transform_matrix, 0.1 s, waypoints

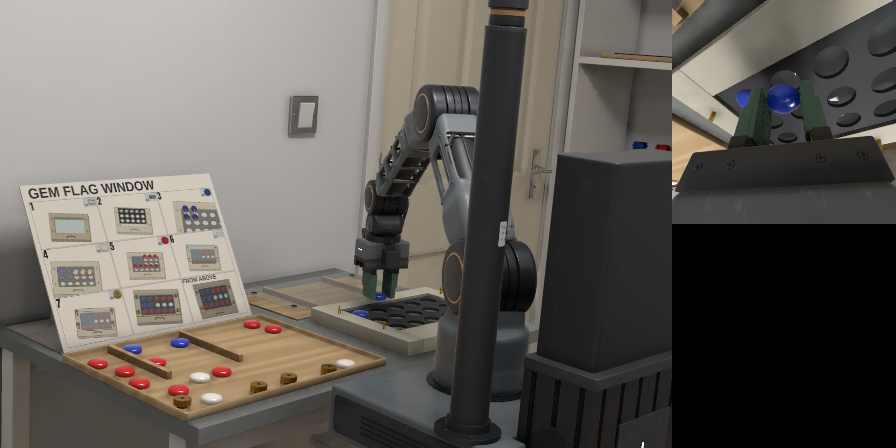R 507 -228 63, 0 0 -100, -29 -96 0, 31. Base. Camera -876 1197 561, 72 -67 -18, -67 -74 7
matrix: 0.957 -0.291 -0.003 0.507 -0.291 -0.957 0.002 -0.228 -0.004 -0.001 -1.000 0.063; gripper: 0.031
base: 0.000 0.000 0.000

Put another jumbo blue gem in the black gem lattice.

matrix: 0.956 -0.294 -0.003 0.504 -0.294 -0.956 -0.001 -0.229 -0.003 0.002 -1.000 0.043; gripper: 0.026
